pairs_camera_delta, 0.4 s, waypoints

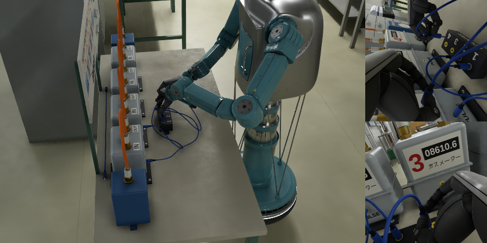R -80 -98 1888, -33 91 -27, -92 -25 29, 2, tips 18 34 107, 18 57 108, 7 45 62. L -106 -50 1737, -53 70 48, 14 63 -77, 2, tips 18 -34 106, 19 -57 108, 6 -46 62. Base. Camera 1204, -1 -78 -63

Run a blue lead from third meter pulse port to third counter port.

R: position x=-20 y=+26 z=-20 rotation rx=+0.2 ry=-0.3 rz=+1.1 grip=-2 thumb thumb_x=+1 thumb_y=+15 thumb_z=-8 index index_x=+3 index_y=-13 index_z=-9 middle middle_x=+0 middle_y=+0 middle_z=-1 | L: position x=+0 y=+0 z=+0 grip=-2 thumb thumb_x=+0 thumb_y=-8 thumb_z=-5 index index_x=+1 index_y=+8 index_z=-5 middle middle_x=+0 middle_y=+0 middle_z=+0 | base forward=+0 left=+0 turn_left=+0.0
